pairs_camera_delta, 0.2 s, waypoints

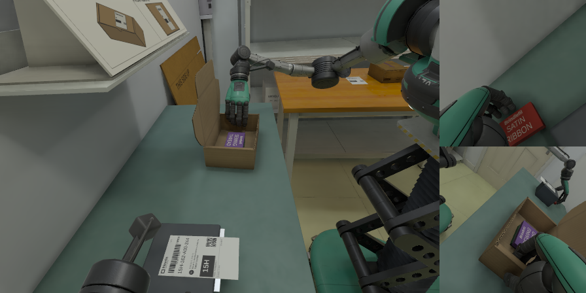R 79 -84 808, 4 86 51, -12 51 -85, 3, tips 16 40 122, 22 59 125, 4 59 124, -13 58 121, -27 57 109. L -169 279 305, 8 84 54, 99 2 -17, 64, tips 15 -8 125, 21 -86 126, 4 -87 125, -13 -87 121, -27 -88 110. Base. Camera 1201, -7 -84 -54

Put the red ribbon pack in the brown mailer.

R: position x=+0 y=+1 z=+0 grip=-3 thumb thumb_x=+0 thumb_y=+26 thumb_z=-14 index index_x=-2 index_y=-20 index_z=-9 middle middle_x=+0 middle_y=-6 middle_z=-3 ring ring_x=+0 ring_y=-2 ring_z=+0 little little_x=+0 little_y=+0 little_z=+0 | L: position x=+0 y=+2 z=+1 rotation rx=+0.0 ry=+0.0 rz=+0.1 grip=-1 thumb thumb_x=+0 thumb_y=+0 thumb_z=+0 index index_x=+0 index_y=+0 index_z=-1 middle middle_x=+0 middle_y=+0 middle_z=-1 ring ring_x=+0 ring_y=+0 ring_z=+0 little little_x=+0 little_y=-1 little_z=+0 | base forward=+0 left=+0 turn_left=+0.0
